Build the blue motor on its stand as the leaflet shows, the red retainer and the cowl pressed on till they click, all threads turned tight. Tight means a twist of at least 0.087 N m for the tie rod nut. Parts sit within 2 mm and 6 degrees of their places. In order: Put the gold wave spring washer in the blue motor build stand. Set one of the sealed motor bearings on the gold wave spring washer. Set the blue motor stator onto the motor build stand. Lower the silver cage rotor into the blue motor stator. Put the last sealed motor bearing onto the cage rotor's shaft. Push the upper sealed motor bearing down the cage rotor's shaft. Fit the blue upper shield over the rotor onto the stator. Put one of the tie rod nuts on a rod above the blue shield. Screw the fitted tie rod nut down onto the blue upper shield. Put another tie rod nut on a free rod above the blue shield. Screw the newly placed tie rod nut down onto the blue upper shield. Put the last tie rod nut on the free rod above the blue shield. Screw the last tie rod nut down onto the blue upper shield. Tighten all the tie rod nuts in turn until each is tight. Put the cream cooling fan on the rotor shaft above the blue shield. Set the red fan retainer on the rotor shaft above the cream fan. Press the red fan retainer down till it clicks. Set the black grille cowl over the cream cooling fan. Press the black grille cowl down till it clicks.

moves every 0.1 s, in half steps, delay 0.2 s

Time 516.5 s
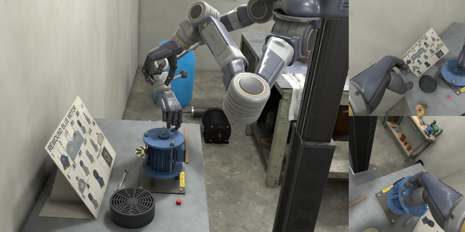C525 R509673593500600500549500413001t505536625i526558626m507545569r490543562l478541556e538600672 L496607537498600499598502481026t515473624i524433625m507433625r490460566l479461559e548588464

Rt509506500
Ri496494499
Rt508505499
Rt508506498i497494497
Ri497493496
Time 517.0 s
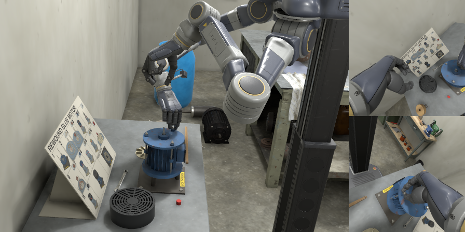C525 R509673593500600500549500413000t509540625i523554626m507545569r490543562l478541556e538600672 L497607537498600499598502481026t515473624i524433625m507433625r490460566l479461559e548588464

Rt508507497i496493496
Rt508508497
Rt508509497i497491497
hold
R502500501t503499500i498500500
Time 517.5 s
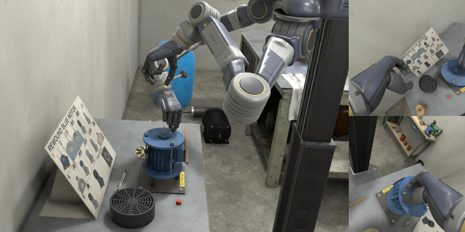C525 R509673593500600500549500413000t512538625i519557626m507545569r490543562l478541556e538600672 L496607537498600499598502481026t515473624i524433625m507433625r490460566l479461559e548588464

Rt502497500i499502500
Rt501495499i499504499
Rt500496499i501503499
Rt495498500i505502500
Rt490502500i509498500
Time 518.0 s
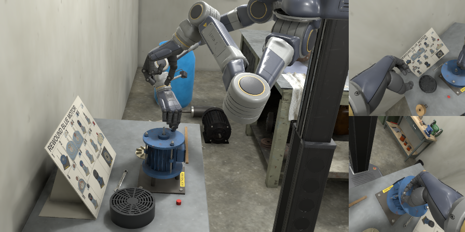C525 R509673593500600500549500413003t517534624i515560625m507545569r490543562l478541556e538600672 L496607537498600499598502481026t515473624i524433625m507433625r490460566l479461559e548588464

Rt488505500i510495500
Rt493507500i507494500
Rt500508500i501493499
Rt506509499i496491498
Rt509509498i495490497
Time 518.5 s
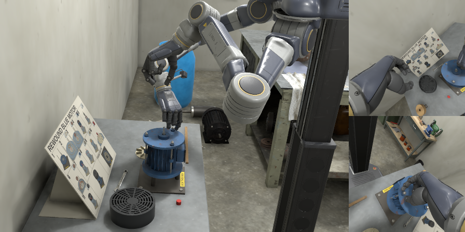C525 R509673593500600500549500413000t505538624i527557626m507545569r490543562l478541556e538600672 L496607537498600499598502481026t515473624i524433625m507433625r490460566l479461559e548588464

Rt508505499i496494498
Rt508504499
Ri497494498
Rt509506498i497494497
Ri496493497
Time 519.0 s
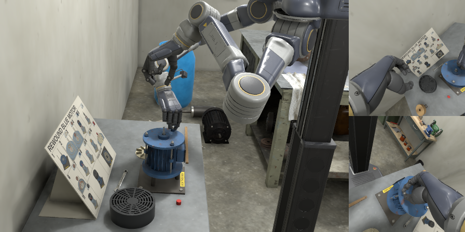C525 R509673593500600500549500413000t509540624i523555626m507545569r490543562l478541556e538600672 L497607537498600499598502481026t515473624i524433625m507433625r490460566l479461559e548588464

Rt508508497
Rt508509497i497491497
hold
hold
Rt503498499i499501499
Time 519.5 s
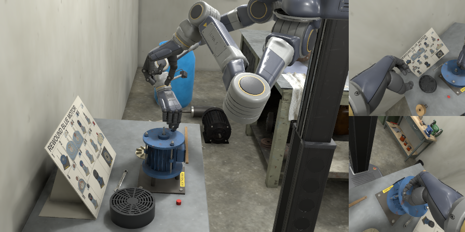C525 R509673593500600500549500413000t513538625i518557626m507545569r490543562l478541556e538600672 L497607537498600499598502481026t515473624i524433625m507433625r490460566l479461559e548588464

Rt502495499i499504499
hold
Rt496497500i502503500
Rt491500500i507500500
Rt488504500i510496500
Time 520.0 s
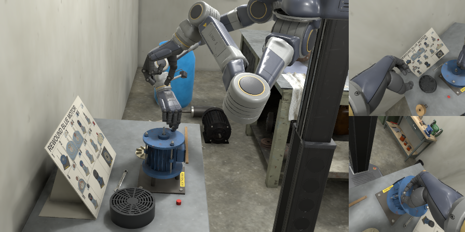C525 R509673593500600500549500413005t517534624i516561625m507545569r490543562l478541556e538600672 L496607537498600499598502481026t515473624i524433625m507433625r490460566l479461559e548588464

Rt490506500i509494500
Rt497507500i504493499
Rt504509500i498492499
Rt509510499i495490498
Rt509506500i495493499
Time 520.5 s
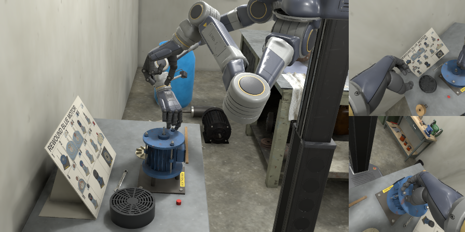C525 R509673593500600500549500413000t505539624i527555625m507545569r490543562l478541556e538600672 L496607537498600499598502481026t515473624i524433625m507433625r490460566l479461559e548588464

Rt508504499i496494498
hold
Rt508506498i497494497
Rt508507497
Rt509507497i497492496
